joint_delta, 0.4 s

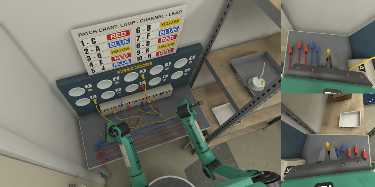R joints 17 -1 -11 102 -39 -100 74, 603 -293 884, 34 -60 -73, -94 -30 -19, 11. L joints 17 -9 0 103 -44 -94 68, 604 320 885, 31 57 -76, 95 -23 22, 11. Torso joints 692. Base. Camera 211 210 2031, 45 -16 -88, -32 -95 1

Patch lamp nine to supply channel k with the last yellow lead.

R480516493571589507397489 L482506404568612488511489 B500500500
